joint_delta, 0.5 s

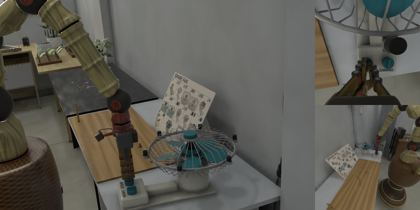R joints 26 5 42 105 1 27 -20, 431 -193 814, 0 0 -100, -11 -99 0, 5. Torso joints 169. Base. Camera 207 -1337 1476, 28 90 -33, 94 -32 -8

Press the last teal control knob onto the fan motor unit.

R500501500499500501500512 B500500500
